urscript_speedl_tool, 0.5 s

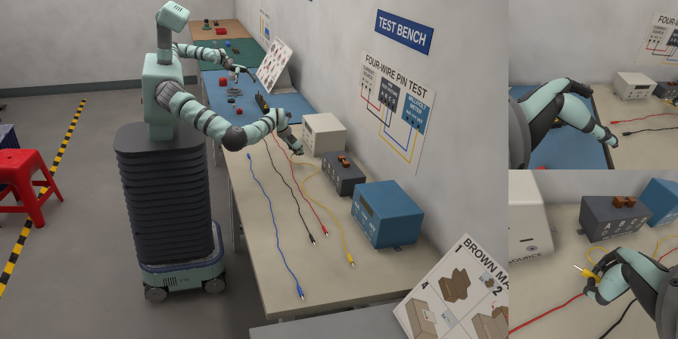R 173 832 1494, 5 89 44, 71 28 -65, 0, tips 15 32 89, 16 50 91, 5 38 52. L -52 656 1948, 26 61 -74, -94 0 -34, 81, tips 13 10 103, 18 -89 104, 3 -90 105. Base. Camera 1709, 0 52 85, 100 1 0

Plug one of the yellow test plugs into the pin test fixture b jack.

speedl(in_tool([-0.091, 0.131, -0.055, -0.06, 0.16, 0.71]), a=5) # right
rq_move(255) # right
set_thumb([-0.001, -0.008, 0.005]) # right
set_index([-0.001, 0.009, 0.004]) # right
set_middle([0.000, 0.000, 0.000]) # right
speedl(in_tool([0.001, 0.000, 0.000, 0.00, 0.00, 0.00]), a=5) # left
rq_move(0) # left
set_thumb([0.000, 0.000, 0.000]) # left
set_index([0.000, 0.000, 0.000]) # left
set_middle([0.000, 0.000, 0.000]) # left
set_base([0.000, 0.000, 0.000])
